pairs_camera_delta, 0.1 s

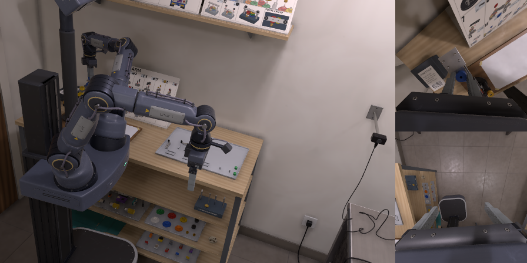R -8 150 1242, -13 84 52, -23 49 -84, 110. L -616 -318 2128, -13 85 52, 50 51 -70, 26. Base. Camera 1136, 13 -84 -52

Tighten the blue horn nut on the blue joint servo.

R: position x=+0 y=+0 z=+0 | L: position x=+0 y=-1 z=+0 rotation rx=-0.8 ry=+5.0 rz=+3.2 grip=-12 | base forward=+0 left=+0 turn_left=+0.0
